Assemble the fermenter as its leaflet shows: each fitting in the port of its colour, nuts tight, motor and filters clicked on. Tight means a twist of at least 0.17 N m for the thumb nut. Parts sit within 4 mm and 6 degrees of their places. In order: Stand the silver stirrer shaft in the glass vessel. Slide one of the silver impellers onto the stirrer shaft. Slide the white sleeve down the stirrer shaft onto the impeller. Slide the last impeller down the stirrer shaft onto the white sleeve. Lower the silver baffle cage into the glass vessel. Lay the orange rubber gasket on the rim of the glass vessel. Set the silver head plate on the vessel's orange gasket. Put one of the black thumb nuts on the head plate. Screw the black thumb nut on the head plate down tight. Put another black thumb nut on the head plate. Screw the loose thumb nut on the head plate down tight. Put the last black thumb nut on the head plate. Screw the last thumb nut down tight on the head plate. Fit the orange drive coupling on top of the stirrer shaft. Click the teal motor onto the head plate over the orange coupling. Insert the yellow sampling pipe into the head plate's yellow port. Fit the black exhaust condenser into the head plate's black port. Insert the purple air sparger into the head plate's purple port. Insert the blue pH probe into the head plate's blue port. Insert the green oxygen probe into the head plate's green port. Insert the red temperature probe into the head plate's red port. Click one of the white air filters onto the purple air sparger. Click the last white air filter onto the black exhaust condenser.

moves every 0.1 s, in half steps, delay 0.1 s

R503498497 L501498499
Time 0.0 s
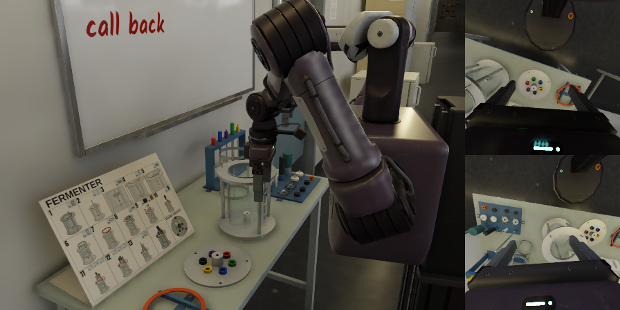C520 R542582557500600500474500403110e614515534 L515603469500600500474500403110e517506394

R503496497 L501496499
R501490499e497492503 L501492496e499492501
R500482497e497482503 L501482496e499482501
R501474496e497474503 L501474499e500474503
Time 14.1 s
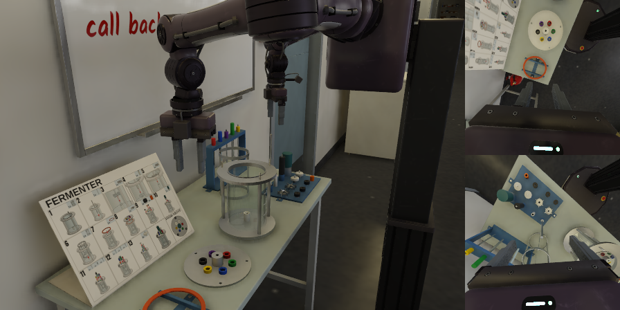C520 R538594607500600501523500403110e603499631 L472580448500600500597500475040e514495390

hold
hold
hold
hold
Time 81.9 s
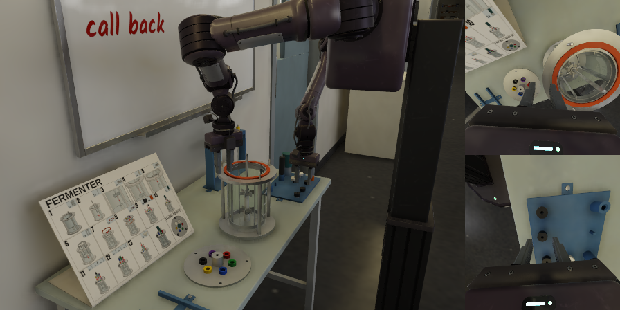C520 R567660606500600500412500548040e596523626 L488614525499600500586501552036e481511461

L479530406
L486548413498502499500
L490558421
L496566427
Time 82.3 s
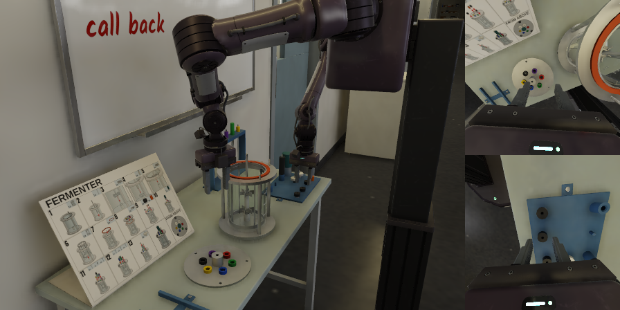C520 R567660605500600500412500548040e596523626 L483622505500600500586500550050e481511444

L500574432
L501582441e512530486
L502584451
L503586466502502501500
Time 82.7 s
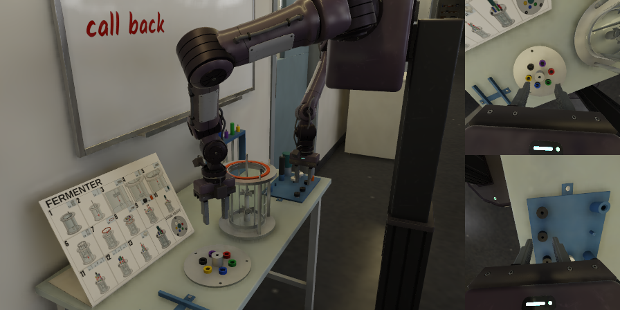C520 R567660605500600500412500548040e596523626 L483639491500600500586500550050e484517437

L503584478
L503564488
L503542495
L501520498
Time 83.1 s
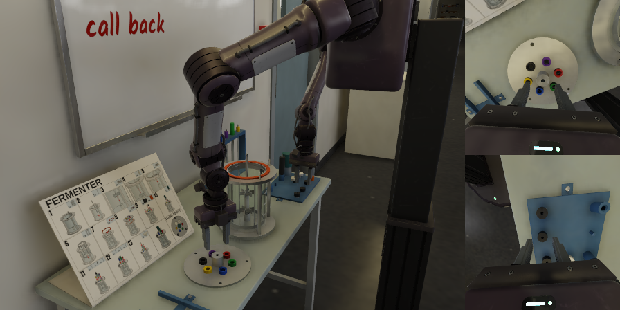C520 R567660605500600500412500548040e595523626 L483656487500600500587500550050e487526440

L501504498500500500500
hold
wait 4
L500500500
hold
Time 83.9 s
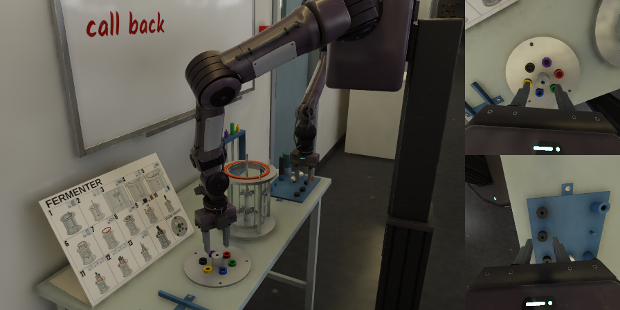C520 R567660606500600500412500548040e595523626 L483657487500600500587500550050e488528441

hold
hold
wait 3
L502520497
L504542498
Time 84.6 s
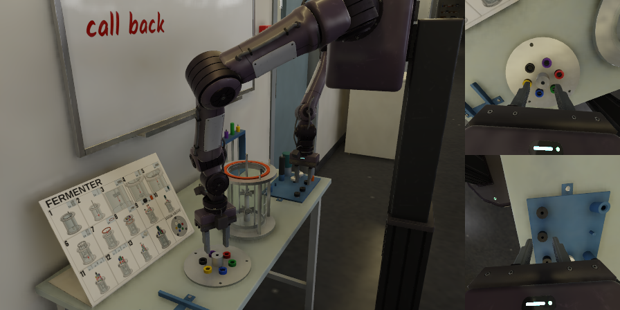C520 R567660606500600500412500548040e595523626 L483658488500600500587500550050e488528441

L504546498
L501538498
L501520498
L503506499
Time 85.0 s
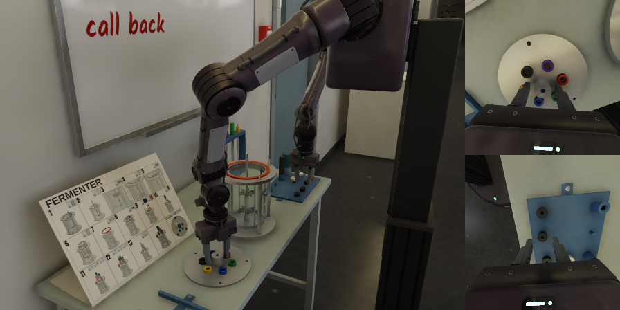C520 R567660606500600500412500548040e595523626 L483667487500600500587500550050e490534446

hold
L501498498500500500460
L501498498500500500460
L501498498500500500460
hold
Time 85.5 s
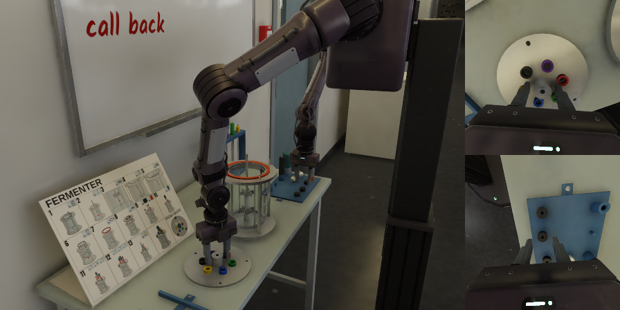C520 R567660606500600500412500548040e595523626 L483668487500600500587500550050e491535446

L501498498500500500460
hold
hold
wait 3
L501472498
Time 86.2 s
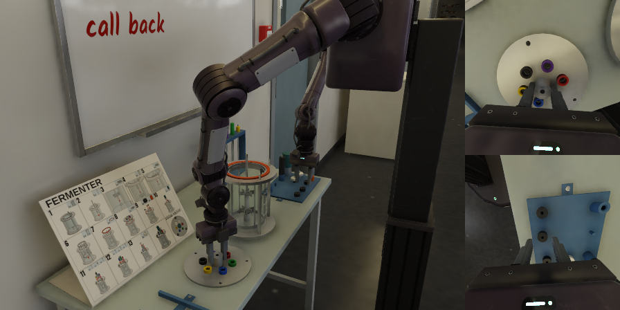C520 R567660606500600500412500548040e595523626 L483668487500600500587500550031e490535446

L501440498
L497406505
L500380507502498501500e475432462
L502376511e479432467
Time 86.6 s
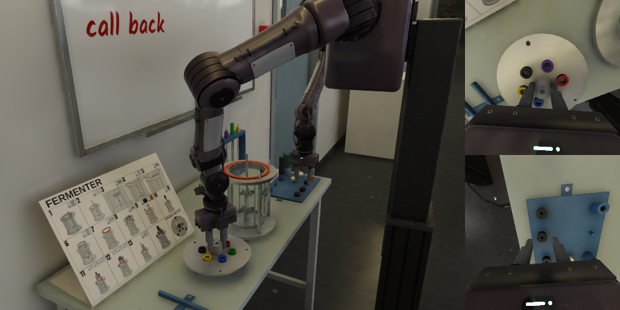C520 R567660605500600500412500548040e595523626 L483654487500600499587500550031e488528441

L502384516e487442472
L503390521501498498500e491448482
L501390527502496501500e491450492
L504392534502494501500e491454499
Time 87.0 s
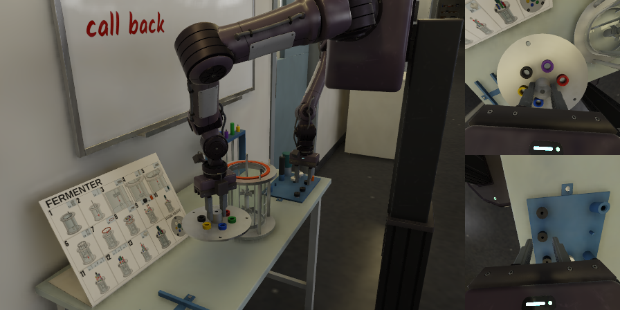C520 R567660605500600500412500548040e596523626 L484630491501600500586500552031e484515433

L505392542502494501500e491458511
L510398550500494500500e487458523
L512404561500492500500
L517412572502490501500
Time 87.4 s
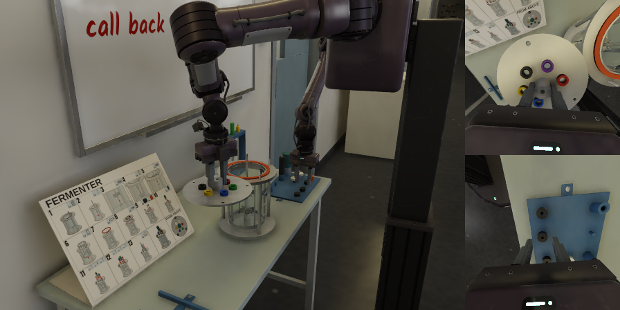C520 R567660605500600500412500548040e596523626 L485610500500600499583500556031e482505435

L521420579502488501500
L532432584502488501500
L540446587502488501500e493472589
L546466589500488500500e500472597
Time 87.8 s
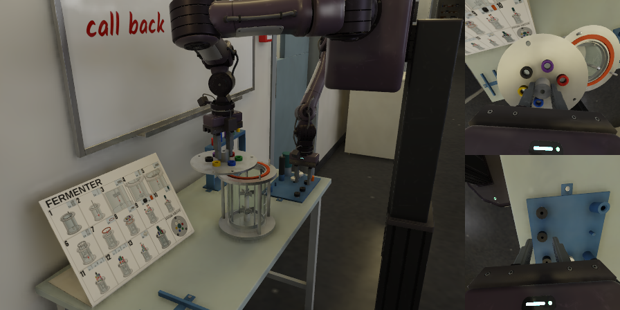C520 R567660606500600500412500548040e596523626 L490595518500600500577500564031e480501448

L552484588501486498500e507476601
Re496502499 L556498581503488499500e515490599
L553504572502490501500e520500585
L545504552500492500500
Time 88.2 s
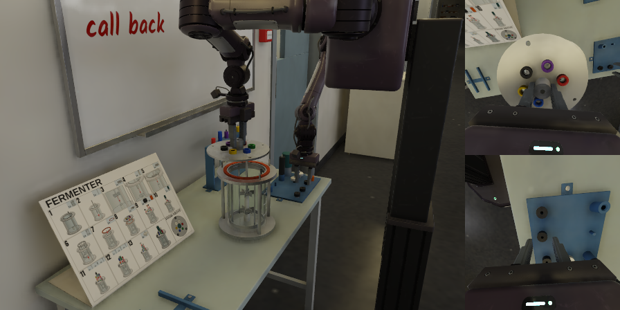C520 R567660606500600500412500548040e595523626 L502595537500600500570500572031e481497470

L534500532500494500500
L518494512
hold
hold
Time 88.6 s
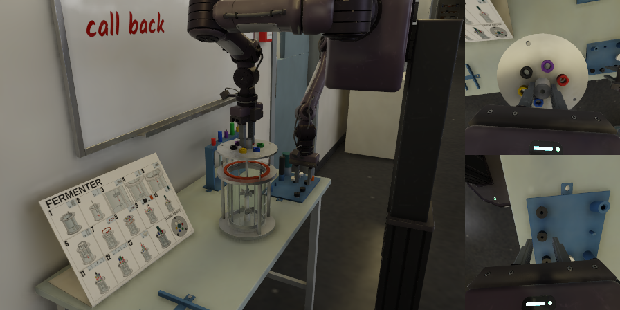C520 R567660606500600500412500548040e596523626 L508597544501600499567500574031e484499480

hold
hold
hold
hold
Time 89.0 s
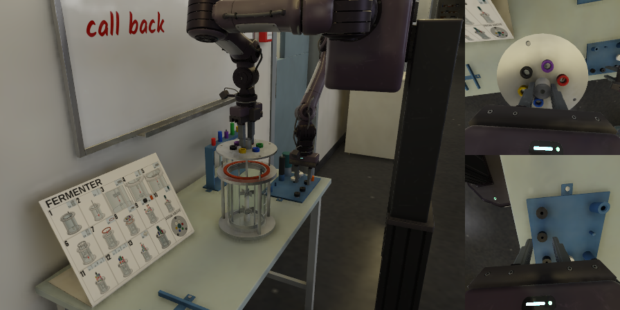C520 R567660606500600500412500548040e596523626 L507597544501600499567500574031e484499480

hold
hold
hold
hold
hold
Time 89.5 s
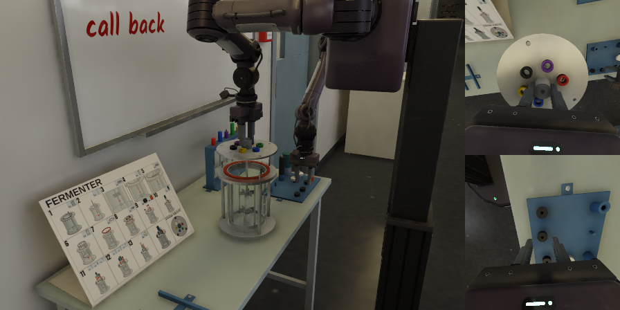C520 R567660606500600500412500548040e596523626 L507597544501600499567500574031e484499480

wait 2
L503502495502498501500
L503512495
L503516495
L502516497
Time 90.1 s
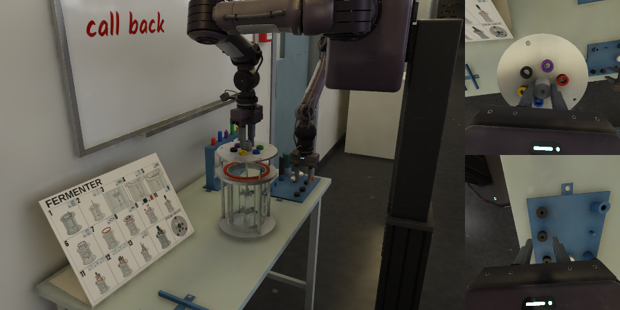C520 R567660606500600500412500548040e596523626 L507599544500600500566500575031e484501480

L502520497
L501522498
L502524497
L503524495
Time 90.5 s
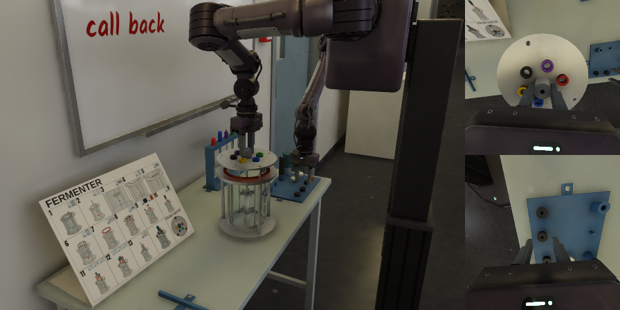C520 R567660606500600500412500548040e596523626 L507606544500600500566500575031e485504481

L502520497
L502516497
L502506497
hold
